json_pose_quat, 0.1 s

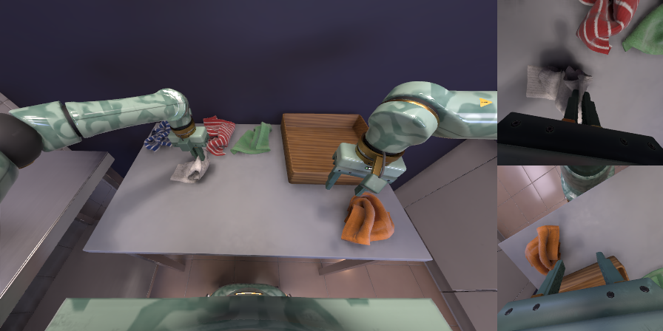R 363 -238 980, -1 0 -100, 27 96 0, 60. L 545 176 885, 0 -12 -99, -12 -99 12, 8. Base. Head 0 52. Camera 152 0 1338, 62 0 -79, 0 -100 0
{"right": {"position": [0.363, -0.238, 0.980], "rotation": [0.006, -0.135, -0.991, 0.000], "gripper": 0.060}, "left": {"position": [0.545, 0.176, 0.885], "rotation": [0.060, 0.996, -0.059, 0.002], "gripper": 0.008}, "base": [0.000, 0.000, 0.000], "head": [0.000, 0.908]}

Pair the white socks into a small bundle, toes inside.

{"right": {"position": [0.363, -0.237, 0.980]}, "left": {"position": [0.543, 0.194, 0.887], "rotation": [0.113, 0.993, -0.035, -0.003]}, "head": [0.002, 0.907]}
